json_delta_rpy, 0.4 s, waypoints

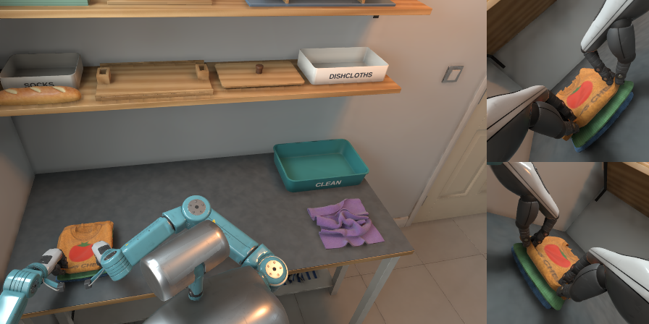R 551 150 869, 26 4 -96, 96 -5 26, 0, tips 16 36 126, 21 51 126, 2 51 126. L 598 264 868, 20 -17 -96, -82 50 -26, 1, tips 17 -38 126, 22 -54 126, 5 -54 125. Base. Camera -271 249 1950, 59 -49 -64, -59 -81 7

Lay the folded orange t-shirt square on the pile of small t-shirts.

{"right": {"position": {"x": -3.6, "y": 0.1, "z": -2.0}, "rotation": {"roll": 0.0, "pitch": 0.0, "yaw": 0.8}, "thumb": {"thumb_x": 4.2, "thumb_y": 39.6, "thumb_z": -19.8}, "index": {"index_x": -2.8, "index_y": -24.8, "index_z": -12.9}, "middle": {"middle_x": 2.8, "middle_y": -13.3, "middle_z": -7.4}}, "left": {"position": {"x": -5.5, "y": 0.4, "z": -1.5}, "rotation": {"roll": 0.0, "pitch": 0.1, "yaw": 0.2}, "grip": 0.00, "thumb": {"thumb_x": 3.7, "thumb_y": -38.9, "thumb_z": -19.7}, "index": {"index_x": -2.4, "index_y": 24.6, "index_z": -12.2}, "middle": {"middle_x": 0.3, "middle_y": 11.3, "middle_z": -6.1}}, "base": {"forward": 0.2, "left": 0.0, "turn_left": 0.0}}
